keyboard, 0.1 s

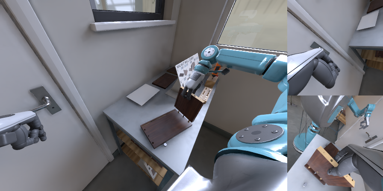R 249 339 399, 7 100 2, -83 7 -55, 10, tips 15 28 127, 21 54 123, 2 52 121. L -317 291 146, 0 100 0, 34 0 -94, 0, tips 21 -44 80, 18 -48 125, 6 -43 74. Base. Head -35 39. Camera 1300, 0 63 77, 100 0 0

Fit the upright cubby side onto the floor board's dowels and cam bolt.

R> a1 x10
